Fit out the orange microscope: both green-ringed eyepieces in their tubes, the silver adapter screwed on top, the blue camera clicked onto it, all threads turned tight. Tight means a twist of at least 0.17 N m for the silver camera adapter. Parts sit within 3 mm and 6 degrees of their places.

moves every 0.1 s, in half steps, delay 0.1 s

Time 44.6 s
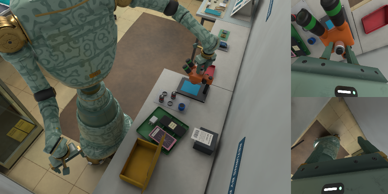C554 R417741329500600500421500438110e387692394 L588724461501600499589500545041e537650509

L497498500500492500500
L497498500500454500500e497504500
L500500500500412500500
L500500500500390500500
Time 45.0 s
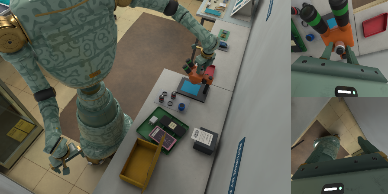C554 R417741329500600500421500438110e387692394 L588723461500600499578500563041e536650509

L500500500500386500500
L500500500500384500500
L500500500500384500500
L500500500500384500500
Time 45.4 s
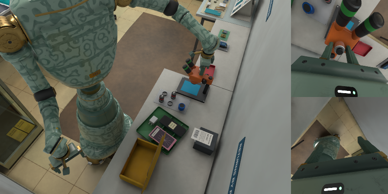C554 R417741329500600500421500438110e387692394 L588724461500600499506501600041e537650509

L500498500500388500500
L498498501500386500500
L498498501500386500500
L500500500500386500500e497504500
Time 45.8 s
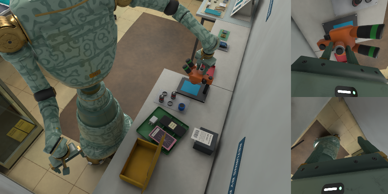C554 R417741329500600500421500438110e387692394 L588724461500600499431501572041e537649509

L500500500500384500500
L498500501500384500500
L500498500500386500500
L499498498500386500500
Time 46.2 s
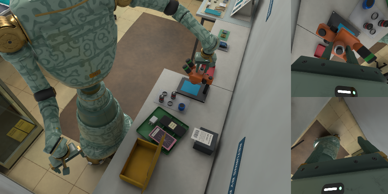C554 R417741329500600500421500438110e387692394 L588724461501600500400501498041e537649509

L500500500500384500500
L500500500500386500500
L500498500498386501500
L498498501500386500500
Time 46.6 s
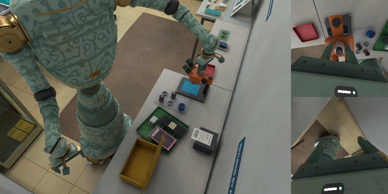C554 R417741329500600500421500438110e387692394 L588724461501600500435500424041e537648509

L498500501500386500500
L498500501500384500500
L500498500499386498500
L500498500499386498500e498502501
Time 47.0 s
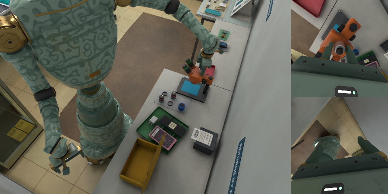C554 R417741329500600500421500438110e387692394 L588724461500600500512500401041e538648509

L500500500500386500500
L500500500498386501500
L499500498500386500500
L498498501500386500500
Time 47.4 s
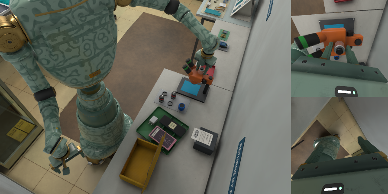C554 R417741329500600500421500438110e387692394 L588724461501600499581499442041e538648509

L498498501500394500500
L500498500500432500500
hold
L500500500499496498500
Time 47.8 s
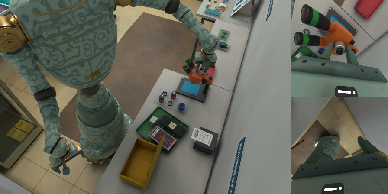C554 R417741329500600500421500438110e387692394 L588724461500600500600500499041e538647509

L498500501499500498460
L498498501500500500500
hold
hold
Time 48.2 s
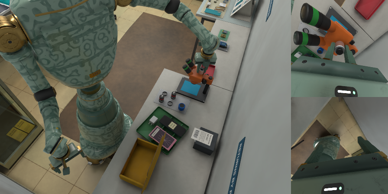C554 R417741329500600500421500438110e387692394 L588724461501600499600499500030e538647509

L498498501500508500500
L498498501500546500500
L498498501501588502500
L497498500501612502500
L497498500500616500500
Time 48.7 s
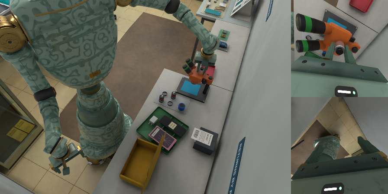C554 R417741329500600500421500438110e387692394 L588724461501600499595499468030e538647509

L498498501500614500500
L498498501502616499500
L498498501502614499500
L498498501502614499500
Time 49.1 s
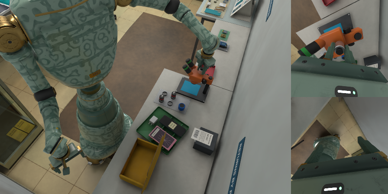C554 R417741329500600500421500438110e387692394 L588724461501600499540499409030e538647509

L498498501502614499500e496510498
L498498501502616499500
L498498501502616499500
L498498501502616499500
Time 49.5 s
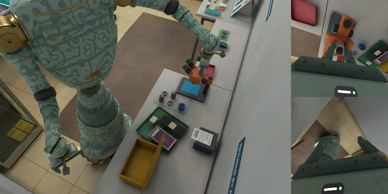C554 R417741329500600500421500438110e387692394 L588724461500600499460499408030e537649509

L498498501500614497500
L498498501500614497500
L500498500500614497500
L500498500500616497500
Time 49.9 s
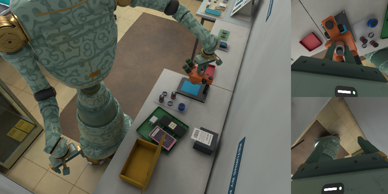C554 R417741329500600500421500438110e387692394 L588724461500600499405500468030e537649509

L500498500500616497500
L498498501499614498500
L498498501499614498500
L498498501499614498500
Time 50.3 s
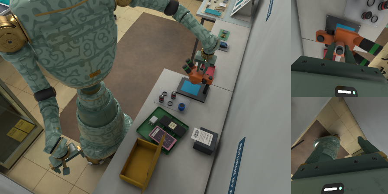C554 R417741329500600500421500438110e387692394 L588724461500600500413500548030e537649509

L498498501499616498500
L499498498499614498500
L499498498499614498500e497506502
L498498501499616498500
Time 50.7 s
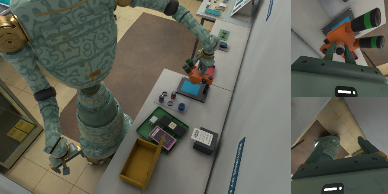C554 R417741329500600500421500438110e387692394 L588724461500600500476500597030e537649509

L498496501500614500500
L498496501500614500500
L498496501500614500500
L498496501500608500500
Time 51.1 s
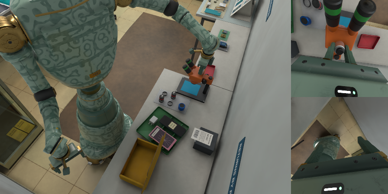C554 R417741329500600500421500438110e387692394 L588724461501600500555500583030e537650509

L498496501500568500500
L498496501500528500500
hold
hold
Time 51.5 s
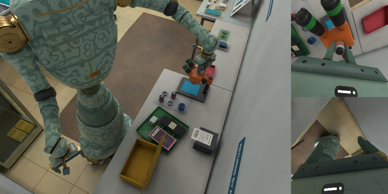C554 R417741329500600500421500438110e387692394 L588724461501600500589499545030e536650509

L498496501500498500511
hold
L499498498500492500500
L499500498500454500500
